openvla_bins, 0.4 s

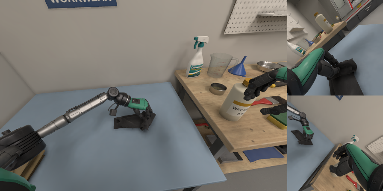R 299 19 286, -7 59 80, -35 -77 54, 30, tips 15 24 124, 21 69 125, 4 69 125, -13 70 122, -28 72 109. L 17 119 591, 35 74 58, -94 25 24, 5, tips 15 -33 125, 21 -52 126, 4 -52 127, -13 -48 121, -28 -49 110. Base. Head 14 33. Camera 1316, -3 -77 -63

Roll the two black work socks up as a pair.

128 128 128 128 128 128 80 128 128 128 128 128 128 128 128 128 128 128 128 128 128 128 121 127 129 127 155 90 0 128 128 128 128 128 128 128 128 128 128 128 128 128 128 128 128 128 128 128 128
